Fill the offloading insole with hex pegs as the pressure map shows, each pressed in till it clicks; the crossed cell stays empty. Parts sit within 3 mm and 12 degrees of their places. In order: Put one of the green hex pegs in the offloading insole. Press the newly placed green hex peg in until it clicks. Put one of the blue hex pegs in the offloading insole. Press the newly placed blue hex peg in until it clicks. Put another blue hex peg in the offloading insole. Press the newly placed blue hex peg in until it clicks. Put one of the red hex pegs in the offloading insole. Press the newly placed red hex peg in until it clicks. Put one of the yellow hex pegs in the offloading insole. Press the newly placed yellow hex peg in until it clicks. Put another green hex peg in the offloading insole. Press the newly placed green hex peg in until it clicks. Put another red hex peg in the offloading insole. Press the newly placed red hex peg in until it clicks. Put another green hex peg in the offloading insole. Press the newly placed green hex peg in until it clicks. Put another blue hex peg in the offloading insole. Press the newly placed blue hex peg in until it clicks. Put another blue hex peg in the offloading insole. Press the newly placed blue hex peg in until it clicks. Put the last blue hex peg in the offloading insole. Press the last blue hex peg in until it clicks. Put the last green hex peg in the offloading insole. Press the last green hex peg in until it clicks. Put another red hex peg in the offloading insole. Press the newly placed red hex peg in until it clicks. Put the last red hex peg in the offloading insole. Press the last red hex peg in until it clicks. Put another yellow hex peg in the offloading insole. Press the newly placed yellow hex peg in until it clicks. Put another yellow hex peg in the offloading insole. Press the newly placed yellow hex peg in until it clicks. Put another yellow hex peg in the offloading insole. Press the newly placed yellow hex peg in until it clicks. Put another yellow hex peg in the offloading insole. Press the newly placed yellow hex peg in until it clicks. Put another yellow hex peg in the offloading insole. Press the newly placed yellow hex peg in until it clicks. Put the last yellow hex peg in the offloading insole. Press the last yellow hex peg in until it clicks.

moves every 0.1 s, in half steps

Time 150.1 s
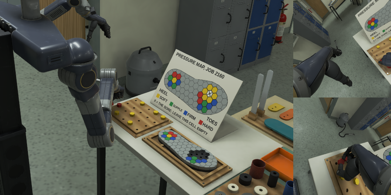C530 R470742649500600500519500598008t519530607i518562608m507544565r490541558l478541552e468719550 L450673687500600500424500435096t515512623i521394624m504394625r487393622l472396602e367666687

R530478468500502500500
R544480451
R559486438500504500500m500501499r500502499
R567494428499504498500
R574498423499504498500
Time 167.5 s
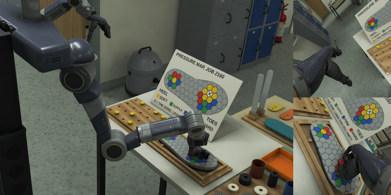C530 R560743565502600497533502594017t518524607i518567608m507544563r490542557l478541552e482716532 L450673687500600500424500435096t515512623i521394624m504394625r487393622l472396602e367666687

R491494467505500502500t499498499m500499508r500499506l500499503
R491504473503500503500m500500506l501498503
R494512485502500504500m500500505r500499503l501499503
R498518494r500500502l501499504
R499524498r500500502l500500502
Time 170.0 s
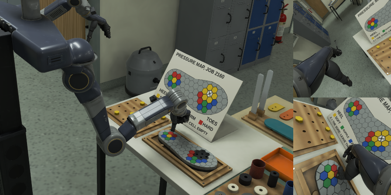C530 R542740605500600499529501596020t517522607i517572608m506543574r490540566l478539560e478717541 L450673687500600500424500435096t515512623i521394624m504394625r487393622l472396602e367666687

R463500598502498499500e519490525
R467508592502498499500
R471518580500498500500
R474522563500498500500
R481520547502498499500
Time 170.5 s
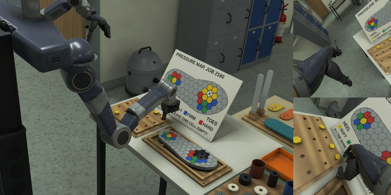C530 R534744630500600499527501596020t517522607i517572608m506543574r490540566l478539560e482715548 L450673687500600500424500435096t515512623i521394624m504394625r487393622l472396602e367666687

R488516529
R494512516
R496506506
hold
hold
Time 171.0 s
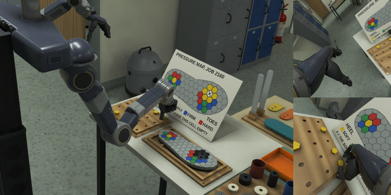C530 R532747635500600500527500596020t517522607i517572608m506543574r490540566l478539560e482714550 L450673687500600500424500435096t515512623i521394624m504394625r487393622l472396602e367666687

hold
hold
hold
R500500496
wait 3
R501508497t500504500i500495500
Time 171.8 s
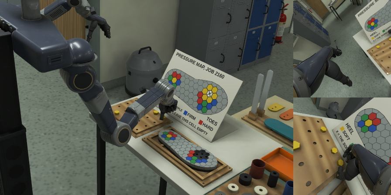C530 R532747634500600500527500596020t517522607i517572608m506543574r490540566l478539560e482715549 L450673687500600500424500435096t515512623i521394624m504394625r487393622l472396602e367666687

R502516499
R501512497i501495500
Rt501502500i501495500
Rt501502500i501495500
R499498498t500502500i500495500
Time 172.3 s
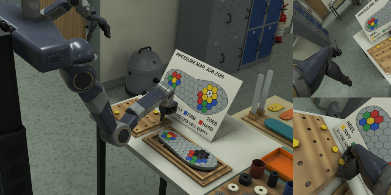C530 R533749634500600500527500596011t517527607i518563608m506543574r490540566l478539560e481715549 L450673687500600500424500435096t515512623i521394624m504394625r487393622l472396602e367666687

Rt500503500i500495500
Rt500504500i500494500
Rt500501499i500498499
Rt500505497i501494496m500501498r500501498l501500498
Rt501510495i502490493m501500497r500500497
Rt501511495i502489493m501500497r500500497l501500497
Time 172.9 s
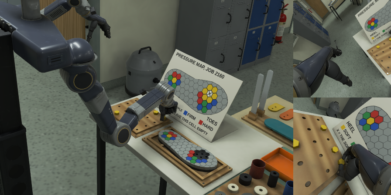C530 R533749634500600500527500596008t518529607i518562608m506543572r490540563l479539558e482715549 L450673687500600500424500435096t515512623i521394624m504394625r487393622l472396602e367666687

Rt501512495i503486493m500500497r500500497
Rm500500497r500500497l501500497
R499498498m500500497r500500497
R499490498m500500497r500500497l500501498
R499480498t501512494m500500497r500501497l500500498
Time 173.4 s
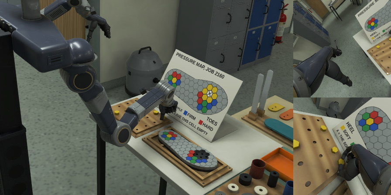C530 R533748634500600500527500596008t518529608i520561609m506543567r490540559l479540554e482715549 L450673687500600500424500435096t515512623i521394624m504394625r487393622l472396602e367666687

R499470498
R500464496t501512493m500500497l500501498
R505468485500502500500
R512476471m500501498r499501499
R521480452
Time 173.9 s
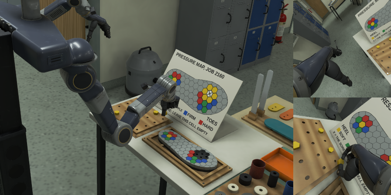C530 R535740630500600500528500596008t518530608i520561609m506544563r490541557l478541552e483714549 L450673687500600500424500435096t515512623i521394624m504394625r487393622l472396602e367666687

R529482436502502499500m500501499r500501499l500501499
R535490418
R537496408501502502500
R541498407501504502500r500502499
R541500407
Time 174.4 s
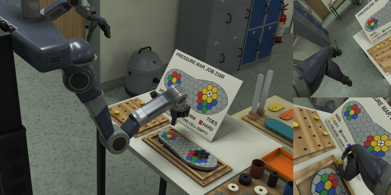C530 R545738607500600501531499595008t518530608i520561609m506545563r490543556l478542551e481716542 L450673687500600500424500435096t515512623i521394624m504394625r487393622l472396602e367666687

R540500405500502500500
R542500404
R541498407500502500500
R541498407500504500500
R541500407500504500500
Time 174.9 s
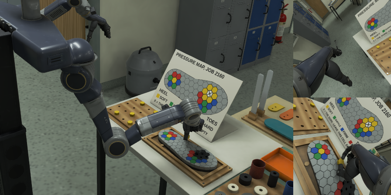C530 R557738580500600502533498594008t518530608i520561609m506545563r490543556l478542551e482716536 L450673687500600500424500435096t515512623i521394624m504394625r487393622l472396602e367666687

R539500408500502500500
R538502415502502499500
R533506423
R526506439499502498500
R519506453
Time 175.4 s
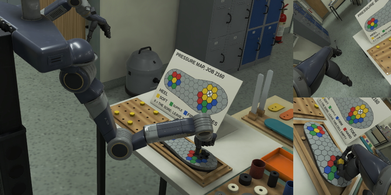C530 R566740560501600503535497594008t518530608i520561609m506545563r490543556l478542551e487713530 L450673687500600500424500435096t515512623i521394624m504394625r487393622l472396602e367666687

R511504469
R504504483500502500500
hold
R499500498
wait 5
R496498502
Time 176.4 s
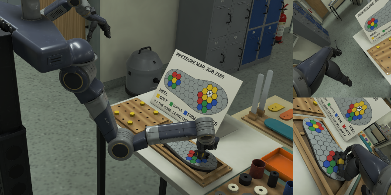C530 R568740557501600503535497593008t518530608i520561609m506545563r490543556l478542551e488712529 L450673687500600500424500435096t515512623i521394624m504394625r487393622l472396602e367666687

hold
R497498499
hold
hold
R501506497497500499500
R504514498497500497500
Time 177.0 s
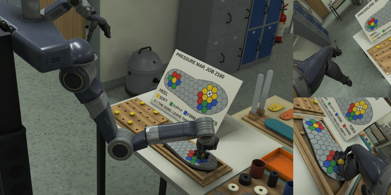C530 R568741557502600501535498594008t518530608i520561609m506545563r490543556l478542551e488712529 L450673687500600500424500435096t515512623i521394624m504394625r487393622l472396602e367666687

R500516500
R497516499
R497514499
R499510498
hold
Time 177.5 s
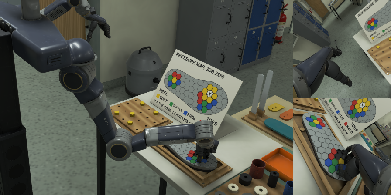C530 R568745557502600501535498594008t518530607i520561609m506545563r490543556l478542551e487713529 L450673687500600500424500435096t515512623i521394624m504394625r487393622l472396602e367666687

hold
R497502499
hold
Rt501509496i500490495
R499500498t501503499i500496499
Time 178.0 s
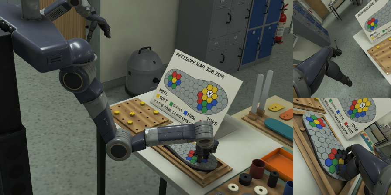C530 R568745557502600501535498594008t519530608i519561609m506545563r490543556l478542551e487713529 L450673687500600500424500435096t515512623i521394624m504394625r487393622l472396602e367666687

Rt500499500i500501500
R500498500t500498500i501502500
R497496499t499496501i500504500
R497488497498500501500t499495500i500505500
R497482493t498490500i498509499m500499505r500498504l500500503e505496491
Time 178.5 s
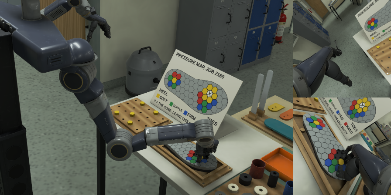C530 R568743556502600500535499594016t518525608i519566609m506545563r490543556l478542551e487713529 L450673687500600500424500435096t515512623i521394624m504394625r487393622l472396602e367666687

R492486482499500503500t499495499m500498507l500499503
R487494469t499499499i498504499m500498507r500498507l501498506
R489504474m500500506r500499504
R494512485501500502500m500501504r500500504l500500503
R498518494m500501503r500500502l500500502
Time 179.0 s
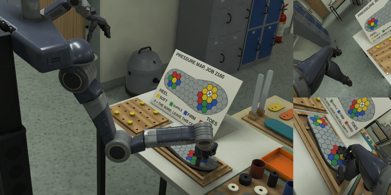C530 R566744551500600501535499594021t517522607i517572607m506543573r490541563l478540558e486713527 L450673687500600500424500435096t515512623i521394624m504394625r487393622l472396602e367666687

R497524497r500500502
R497528497r500500502
R497530497i499501502l500500501
R498526496r500499501
Ri499501502
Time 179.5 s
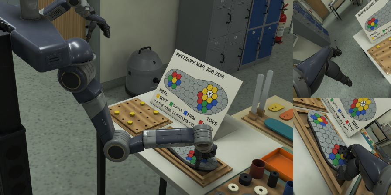C530 R566746551501600501536499593020t517523605i517572606m506543574r490540566l478540559e486713527 L449673687500600500424500435096t515512623i521394624m504394625r487393622l472396602e367666687

Ri499501503
hold
R497520497499500503500t500499502
R497502497
R497482499i499501503
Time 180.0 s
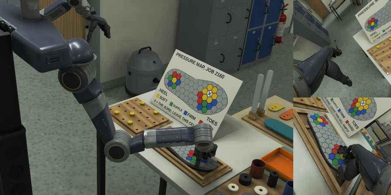C530 R565745551500600500536500593021t517522607i517572608m506543574r490540566l478540559e486713527 L450674687500600500424500435096t515512623i521394624m504394625r487393622l472396602e367666687

R493474509t500499501i499501503
R485476526500498500500t500500499i500499500
R474482548500496500500t500500499i500499498
R466484569500494500500
R460490586500494500500i500500499
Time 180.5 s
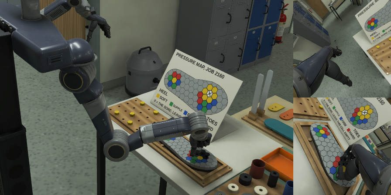C530 R560740564500600500533500595021t517522606i517572608m506543574r490540566l478540559e484715530 L450673687500600500424500435096t515512623i521394624m504394625r487393622l472396602e367666687

R457496594500494500500
R456500597500492500500
R456500597502492499500
R454498597502492499500
R453500596500492500500
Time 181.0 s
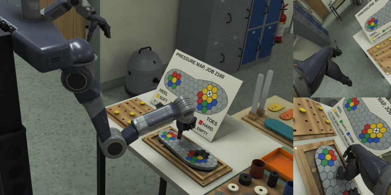C530 R548740592500600500526500597021t517522606i517572608m506543574r490540566l478540559e480717536 L450673687500600500424500435096t515512623i521394624m504394625r487393622l472396602e367666687

R456500597500492500500
R454498597502494499500
R454498597502494499500
R456500597502492499500
R455500595500492500500
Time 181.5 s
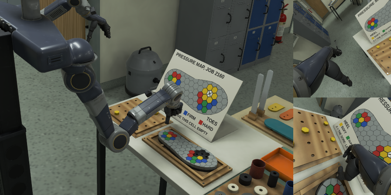C530 R536740619500600499519501598021t517522606i517572608m506543574r490540566l478540559e481716544 L450673687500600500424500435096t515512623i521394624m504394625r487393622l472396602e367666687

R455500595500492500500e521484530
R459508589502494499500
R465518576502494499500
R471522560
R478520546502496499500
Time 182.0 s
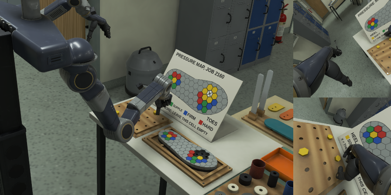C530 R526744641500600499513501599021t517522606i517572608m506543574r490540566l478540559e484712552 L450673687500600500424500435096t515512623i521394624m504394625r487393622l472396602e367666687

R486516528
R492512512
R497506503
hold
R499500498
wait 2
